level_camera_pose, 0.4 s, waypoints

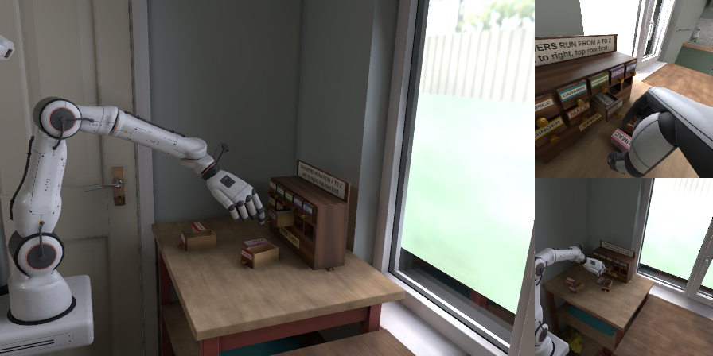R -38 488 1379, 33 88 34, 71 0 -70, 43, tips 22 22 176, 21 110 178, 9 62 106, -14 57 93, -30 55 84. Base. Camera 600, 1 25 97, 100 -3 0
R491622595533588534571500430043t500500500i500500500m500500500r500500500l500500500 B500500500

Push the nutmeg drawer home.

R497622597532588534572500431043l500500499
